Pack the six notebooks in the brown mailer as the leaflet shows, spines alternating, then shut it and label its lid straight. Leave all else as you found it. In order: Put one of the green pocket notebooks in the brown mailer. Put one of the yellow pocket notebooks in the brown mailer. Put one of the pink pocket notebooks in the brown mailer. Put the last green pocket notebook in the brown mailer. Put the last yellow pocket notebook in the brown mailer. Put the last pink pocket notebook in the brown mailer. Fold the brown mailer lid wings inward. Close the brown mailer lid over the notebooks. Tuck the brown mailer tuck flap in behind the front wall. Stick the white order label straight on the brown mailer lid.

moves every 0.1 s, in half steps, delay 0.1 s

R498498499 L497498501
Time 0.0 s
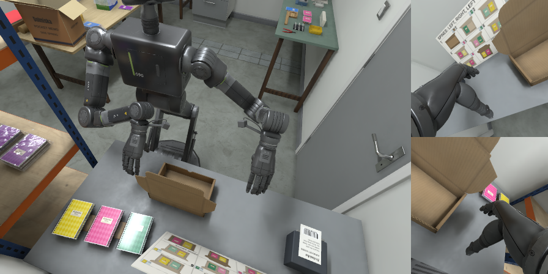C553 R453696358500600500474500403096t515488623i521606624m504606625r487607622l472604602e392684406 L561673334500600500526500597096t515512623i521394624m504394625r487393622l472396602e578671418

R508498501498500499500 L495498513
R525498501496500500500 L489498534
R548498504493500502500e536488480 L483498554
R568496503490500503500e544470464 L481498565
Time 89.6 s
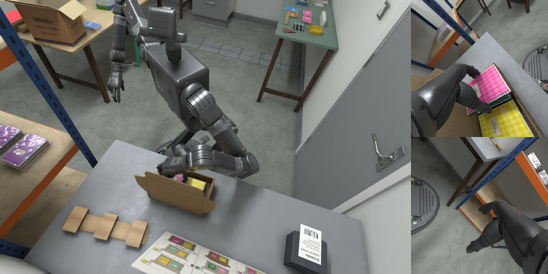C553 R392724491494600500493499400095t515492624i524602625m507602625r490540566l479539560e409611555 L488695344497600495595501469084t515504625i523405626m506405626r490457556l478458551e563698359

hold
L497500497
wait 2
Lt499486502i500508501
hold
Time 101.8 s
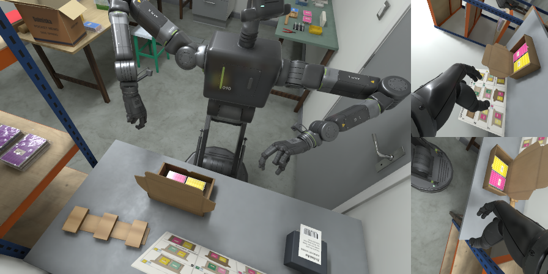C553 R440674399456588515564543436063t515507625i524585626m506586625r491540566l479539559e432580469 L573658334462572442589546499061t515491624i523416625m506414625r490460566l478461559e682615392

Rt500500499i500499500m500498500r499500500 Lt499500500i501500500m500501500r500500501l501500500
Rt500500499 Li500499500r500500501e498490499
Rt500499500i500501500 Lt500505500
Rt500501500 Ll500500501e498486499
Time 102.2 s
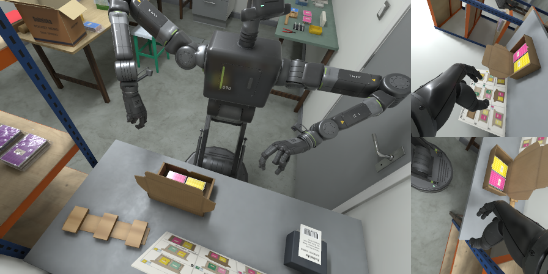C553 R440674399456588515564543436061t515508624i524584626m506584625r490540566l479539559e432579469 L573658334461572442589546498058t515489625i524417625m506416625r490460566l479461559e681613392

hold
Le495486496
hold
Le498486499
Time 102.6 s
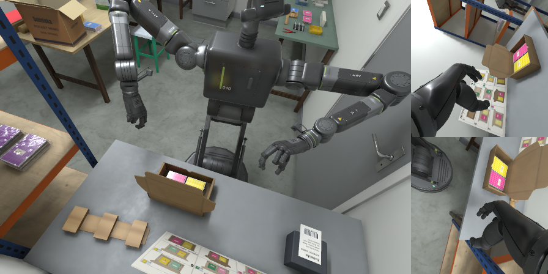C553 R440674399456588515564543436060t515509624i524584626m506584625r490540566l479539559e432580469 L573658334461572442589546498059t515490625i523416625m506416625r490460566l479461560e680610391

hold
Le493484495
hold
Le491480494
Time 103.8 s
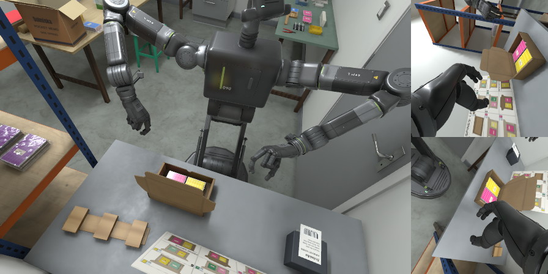C553 R446673384468594488588525459051t515514624i524581626m506580625r490540566l479539559e424593468 L562661329456561434589539477051t515485625i523419625m506420625r490460566l479461559e669598377

R500500412464432488500t500500501i500499500m500499500 L424536459472534478500t500498500i500501500m500502500l500499500e411494422
R502502408455436489500t500500501i500499500r499500500 L427536460475538475500t500491499i500505500m500505499r500500498l500500499e400486432
R508502404449442486500t500498500 L430534464478542474500t500499500i500501500m500501500r500500499l501500500e383468443
R513502413451454487500 L443524475483540478500t500502500i500501500r500500501e402474459
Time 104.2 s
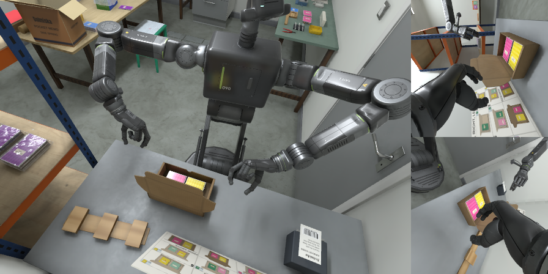C553 R448673363492587451600508500048t515515625i524579626m506579625r490540566l479539559e416617460 L545669320448556435583518448043t515481624i523422625m506423625r490460565l479461559e649595359

R518500428458466487500 L457514485489534485500m500499500r500500501l500500501e444500473
R522498438462476487500 L468508489493530491500e481534477
R524498445466480489500 L477504493494524493500e494538483
R522498451468482489500 L489500496495516496500e497522490
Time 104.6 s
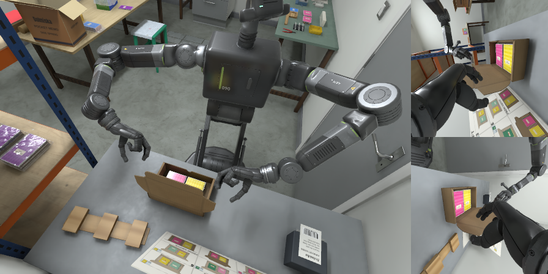C553 R453672347515568429598501522049t515515625i524578626m506579625r490540566l479539559e415635450 L535672317439557445569504428048t515485624i523422625m506422625r490460566l478461560e635595352

R516500465477486493500
R508498486489494496500
hold
R503498503
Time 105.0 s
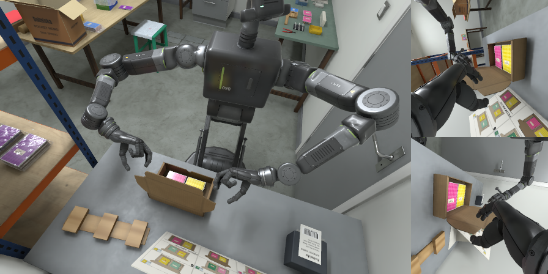C553 R456672340524557422596500529049t515515625i524578626m506579625r490540566l479539559e417643444 L534672316437557447566502425048t515485624i523422625m506422625r490460566l478461560e634598351

hold
hold
hold
R506496502 L505498504
hold
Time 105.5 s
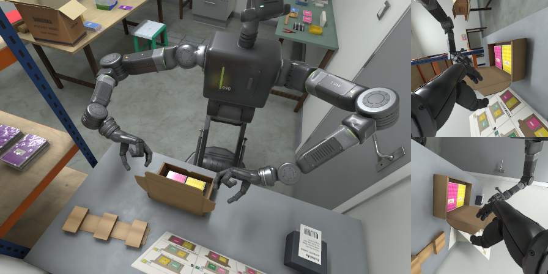C553 R456672340524558422596500529049t515515625i524578626m506579625r490540566l479539559e417643445 L534672316437557447566503425048t515485624i523422625m506422625r490460566l478461560e635598351

hold
hold
L525498497501492503500
L550498494505482504500e542498519
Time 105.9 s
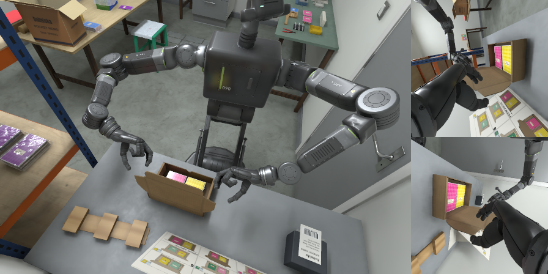C553 R456672341524558422596500529049t515515625i524578626m506579625r490540566l479539559e417643445 L534672317437557447566502425048t515485624i523422625m506422625r490460566l478461560e635598351

L582498489510470506500e565498532
L607496486512460509500e582496548
L623496489514452514500e605508565
L627492494513446516500e613526579
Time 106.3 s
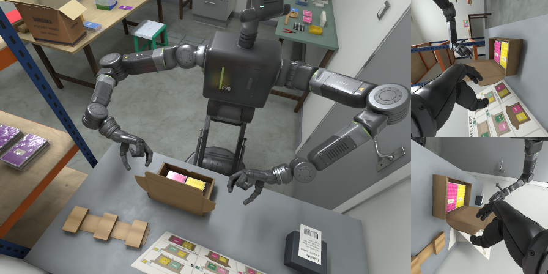C553 R456672340524558422596500529049t515515625i524578626m506579625r490540566l479539559e417643445 L550672314446558439579510440048t515485624i523422625m506422625r490460566l478461560e648598358

L616490501512448518500e612546587
L604490505510450519500e599560591
L594490507510452519500e585554594
L584492512508456518500e558530581
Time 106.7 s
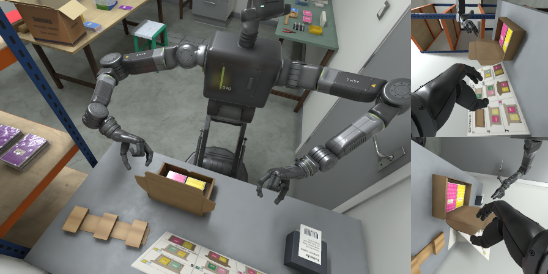C553 R456672341524558422596500529049t515515625i524578626m506579625r490540566l479539559e417643445 L575670313464558427593525474048t515485624i523422625m506422625r490460566l478461560e671606376

L575490512505458519500e539512569
L572490509506458517500
L567494509506458517500
L559498513506458517500
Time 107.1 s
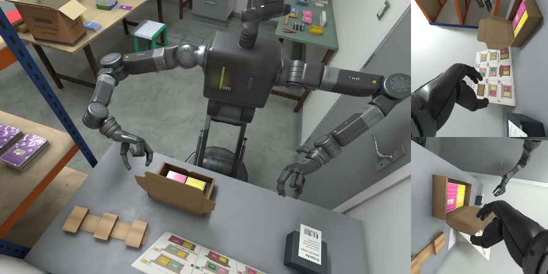C553 R456672341524558422596500529049t515515625i524578626m506579625r490540566l479539559e417643445 L592669316480558421592539505048t515485624i523422625m506422625r490460566l478461560e681612392

L557500514506458517500
L561502515508456518500
L573510516508442523500
L569524515510436523500
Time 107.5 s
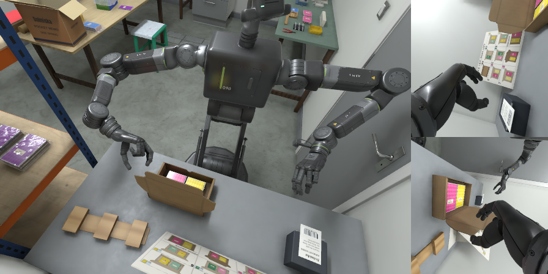C553 R456672341524558422596500529049t515515625i524578626m506579625r490540566l479539559e417643445 L605669320496560420579551534048t515485624i523422625m506422625r490460566l478461560e684610400

L539542505512450513500
L509554493516468502500
L493556486519476497500e497684529
L461546489526496484500
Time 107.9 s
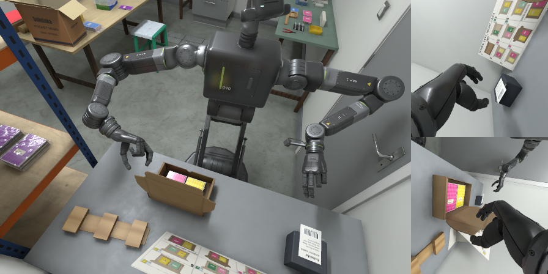C553 R456672341524558422596500529049t515515625i524578626m506579625r490540566l479539559e417643445 L614677321516567428557554563048t515485624i523422625m506422625r490460566l478461560e686625403

L423534493531520469500
L402522498534538462500
L392512500535552460500
L396502502531564461500
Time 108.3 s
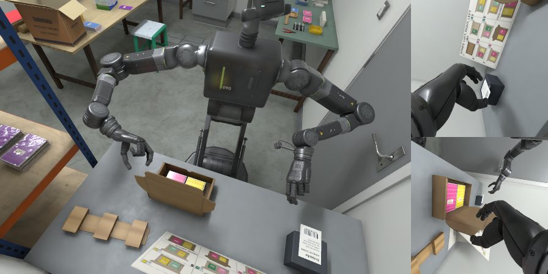C553 R457672341524558422596500529049t515515625i524578626m506579625r490540566l479539559e417643445 L601685320524577441569528566048t515485624i523422625m506422625r490460566l478461560e678655397

L399496501523572464500
L401492500516576472500
L406490497510578480500
L409488496503580488500
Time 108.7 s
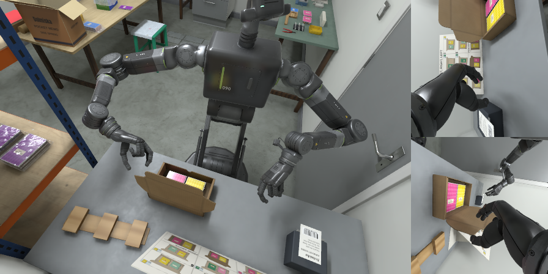C553 R456672341524558422596500529049t515515625i524578626m506579625r490540566l479539559e417643445 L579686320517582445596497526048t515485624i523422625m506422625r490460566l478461560e665659378

L409484496497580497500e447500449
L409480496491580505500e448508458
L410474494486580514500
L410468492480576522500
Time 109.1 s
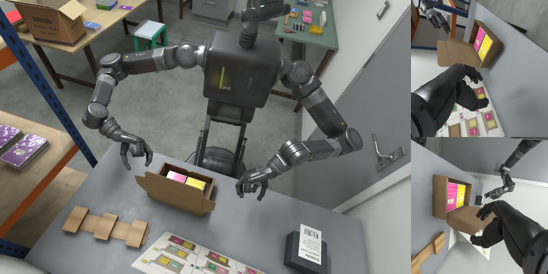C553 R456672341524558422596500529049t515515625i524578626m506579625r490540566l479539559e417643445 L558683319488581442595492469048t515485624i523422625m506422625r490460566l478461560e654659366

L414460489477568530500
L423460489477556532500
L439464491480542529500
L461476495485528522500
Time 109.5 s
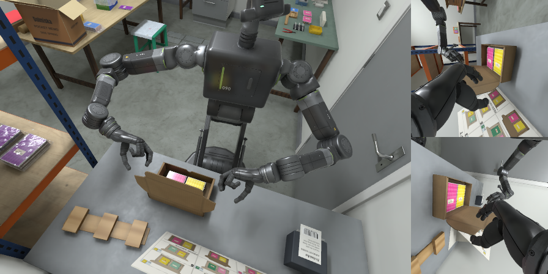C553 R456672341524558422596500529049t515515625i524578626m506579625r490540566l479539559e417643445 L537675317447566447570499428048t515485624i523422625m506422625r490460566l478461560e642662360

L486488499
hold
hold
hold
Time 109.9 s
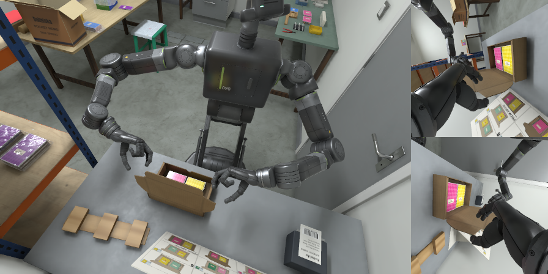C553 R456672341524558422596500529049t515515625i524578626m506579625r490540566l479539559e417643445 L532671316434557450560500420048t515485624i523422625m506422625r490460566l478461560e638664359

R508508486 L488510493
R512520470 L472522483500502500500
R517530457 L461532474
R521532452497502501500 L457532472
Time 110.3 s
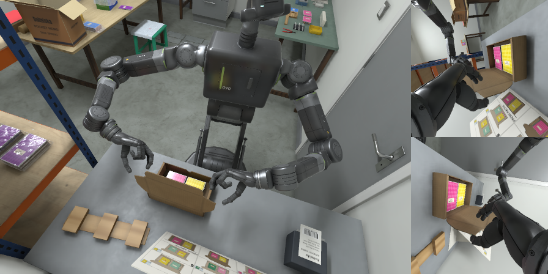C553 R457674338524558422596500529049t515515625i524578626m506579625r490540566l479539559e418647441 L529674315434557451560500420048t515485624i523422625m506422625r490460566l478461560e634665358

R523526459 L461526478
R522516472499504502500 L468518487500498500500
R522508489500518500500 L480510501501484498500
R520502504500536500500 L489504513501468498500
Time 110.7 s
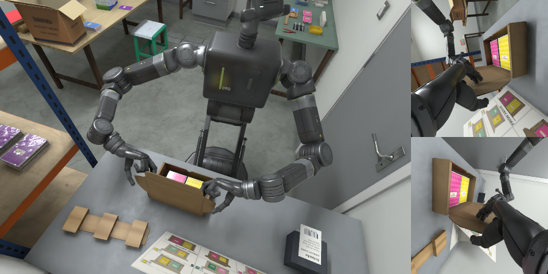C553 R461680329523557421596500528049t515515625i524578626m506579625r490540566l479539559e421654434 L520680310434557451560500420048t515485624i523422625m506422625r490460566l478461560e625667356

R519498512500544500500 L493500519498458499500
R521496513499546502500t500501500e482452534 L494498521497454501500
R522498509500544500500e485454522 L490498520499456502500m500499501
R523498507498538499500i500499500e491468512 L487498521501460503500t501497500
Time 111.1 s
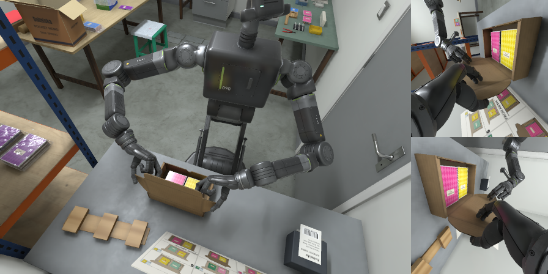C553 R464681330499558418600501499051t515512624i524578626m506578625r490540566l479539559e418648441 L519681312451558435579499439050t515487624i523422625m506422625r490460566l478461560e628668358

R525498508498532499500t501507499i500497499m500498500r500501499l500501499 L487498521499466502500t501497500i500501500m500499501
R527496508500530500500t501513499i500495499m500496499r500500497l501501498 L487498523500468500500t501492500i500503500m500502500r500500499l501500499
R530496512500522500500t501518498i500493499m500494499l501500497e503514497 L486498525500474500500t501486499i500505499m500505499r500500497l501500497
R532496513498514499500t500503501i500503501m500502501r500500501l500500501e503516497 L486498529500484500500t501481498i500507499m500507498
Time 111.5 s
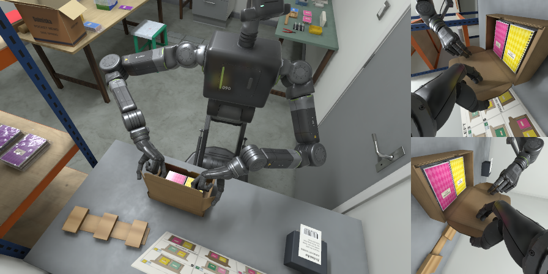C553 R467681332479557421597501475048t515513624i524575625m506576625r490540565l479539558e417644442 L517681315469557424592500461052t515490624i523423625m506422625r490460566l479461560e624675361

R532498513500502500500i500505501 L486498529500496500500t500497500i500497500m500497500r500500501l500500501
R532498511500494500500t500497501m500505501r500500502l500500502 L484498530500508500500m500495501l500500502
R530496505500486500500t500501500r500500501 L482498525500516500500t499503500
R528498500500480500500t500504499 L481498520500520500500
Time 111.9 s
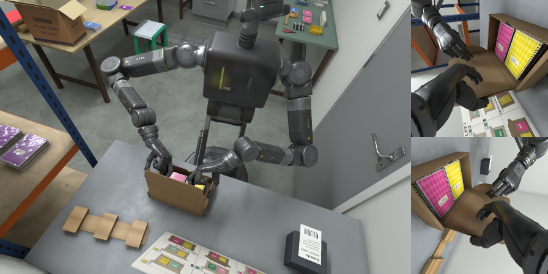C553 R473681335477557421596500472051t515511625i524578626m506578626r490540566l478539559e418646442 L514680321472557423594500466048t515487625i523424625m506423625r490460565l479461559e620678363

R507496505t500506499 L501498509
R480494513502498501500t500508499 L529492498503502499500t500493500
R465470523510508497500t500509499 L546468497512494498500t500492500
R463442528521514491500t500508499 L551440503522488494500t500493500
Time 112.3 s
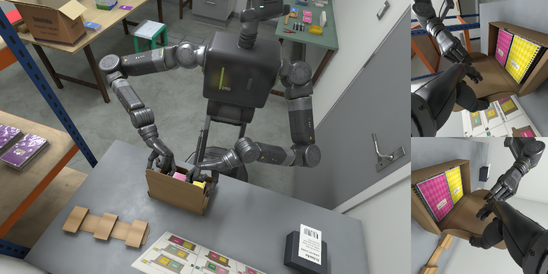C553 R474680336483557420598500479052t515512624i524578626m506578625r490540566l479539559e417643443 L514680323466558426591500459052t515489624i523422625m506422625r490460566l479461559e622676362

R462426526538520485500 L546428497540480490500t499494500
R457428515552526478500 L545430484555474485500
R452442502560528472500t499498501 L542444469565470483500t500501500
R450462491563530471500t499496501 L539462462567470483500t500503500
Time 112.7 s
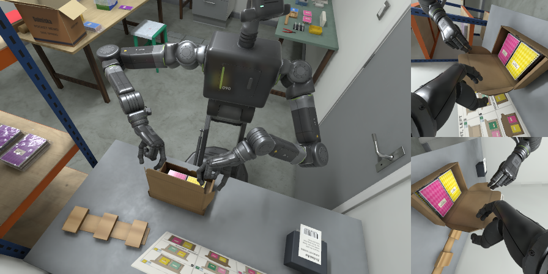C553 R465668342480577439594496465044t516519623i524578626m506578625r490540566l479539559e415635445 L524668322479577440596504472045t515481624i523422625m506422625r490460566l479461559e622667355

R450472485566530470500 L535474456569470484500
R454480482566530470500t500498500 L529478453569470484500
R463488474562528473500 L518486455566472485500
R472494467562530473500 L504494457566470485500
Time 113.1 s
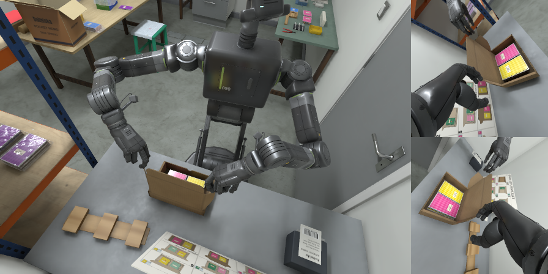C553 R455662340492598484583498445048t515516624i524578626m506578625r490540566l479539559e417638429 L532663315498598483600501494047t515484624i523422625m506422625r490460566l479461559e615655348

R485502462560528474500 L490504460564472485500
R495508459555526476500 L481508460557474486500e433436484
R499512459549524479500 L479512466553476486500e431434490
R501510466542520482500 L482510469543478489500
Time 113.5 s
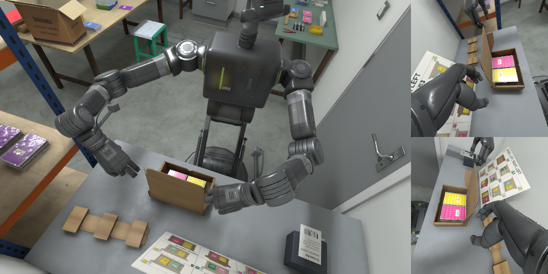C553 R452663334512595527572510431048t515515624i524578626m506578625r490540566l479539559e425639408 L530663308507595530599489512047t515484624i523422625m506422625r490460566l479461559e602644344

R503508475533514487500 L487510480533484492500
R504500491517508494500
R503498499
hold
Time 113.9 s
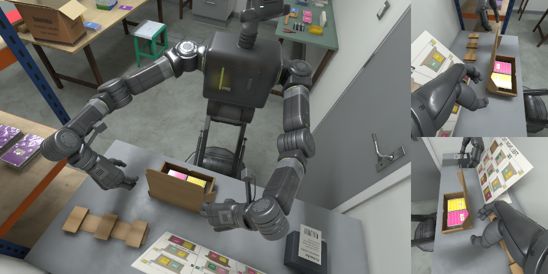C553 R452664329526584547565521427048t515515624i524578626m506578625r490540566l479539559e432637396 L527664304508584553596479519047t515484624i523422625m506422625r490460566l479461559e589634344

hold
hold
hold
hold
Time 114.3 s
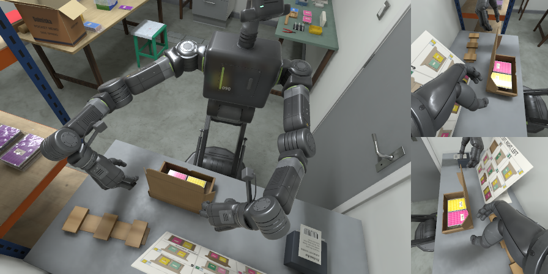C553 R452664329526584547565521427048t515515624i524578626m506578625r490540566l479539559e432637396 L527664304508585553596479519047t515484624i523422625m506422625r490460566l479461559e589635344

R501498503
hold
hold
hold
R517512500497496501500 L491514512500502500500
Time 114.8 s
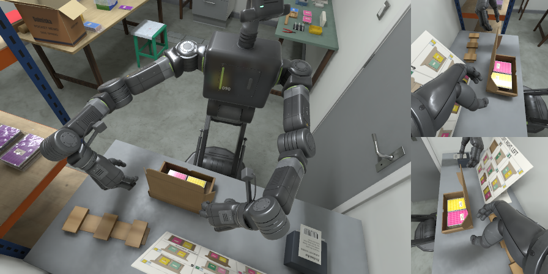C553 R452664329526585547565521427048t515515624i524578626m506578625r490540566l479539559e432637396 L527664304508585553596479519047t515484624i523422625m506422625r490460566l479461559e589635343

R534530501496492500500 L479530520499506502500
R549546500496490500500 L467546530497508501500
R553552502497492501500e505526504 L463552533497506503500
R550548505497504501500 L470550533499494502500
